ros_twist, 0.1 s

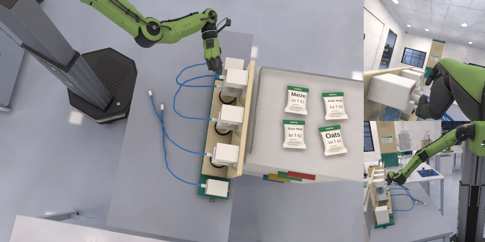R 146 -752 320, -40 -59 -70, -75 -23 63, 15, tips 17 26 106, 17 68 107, 6 43 74, -10 40 66. Base. Camera -356 -874 1533, 19 12 -97, 51 -86 -1

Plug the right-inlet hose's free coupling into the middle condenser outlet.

twist: {linear: {x: 0.128, y: 0.045, z: 0.069}, angular: {x: 0.05, y: 0.14, z: 0.58}}
gripper: {position: 0.015}
thumb: {thumb_x: 0.000, thumb_y: 0.000, thumb_z: 0.000}
index: {index_x: 0.000, index_y: 0.000, index_z: 0.000}
middle: {middle_x: 0.000, middle_y: 0.000, middle_z: 0.000}
ring: {ring_x: 0.000, ring_y: 0.000, ring_z: 0.000}
cmd_vel: {linear: {x: 0.000, y: 0.000}, angular: {z: 0.00}}
